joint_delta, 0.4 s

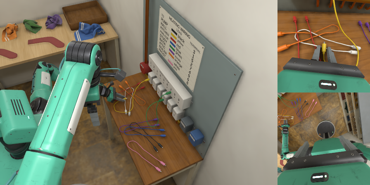R joints 160 13 -103 80 -24 107 -111, 348 6 1533, 0 0 -100, 0 -100 0, 110. L joints -50 74 13 95 33 2 39, 466 641 819, 82 -4 -58, -5 -100 -1, 25. Torso joints 690. Base. Camera 417 -467 2110, 10 66 -74, 99 -16 -1

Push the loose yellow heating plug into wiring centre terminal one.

L502500497499500501500475 B500500500
